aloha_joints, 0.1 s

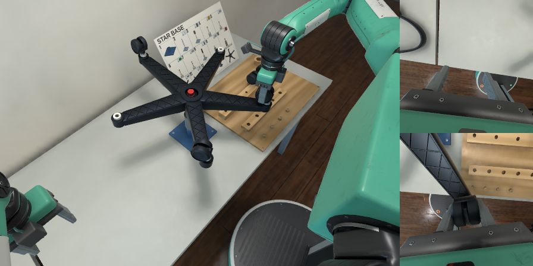R joints 87 64 -87 139 -88 90 -108, 374 -239 247, -3 4 -100, 5 -100 -4, 44. L joints 104 64 -95 97 97 -97 21, 574 420 338, 0 -1 -100, -21 -98 0, 72. Torso joints 626. Base. Camera 243 350 843, 32 -47 -82, -85 -52 -3
[1.814, 1.124, -1.655, 1.692, 1.695, -1.689, 0.365, 0.65, 1.524, 1.111, -1.517, 2.419, -1.537, 1.568, -1.886, 0.40, 0.626, 0.000, 0.000, 0.000]

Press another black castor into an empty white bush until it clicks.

[1.816, 1.119, -1.654, 1.683, 1.697, -1.694, 0.362, 0.65, 1.523, 1.093, -1.536, 2.393, -1.532, 1.570, -1.895, 0.30, 0.624, 0.000, 0.000, 0.000]
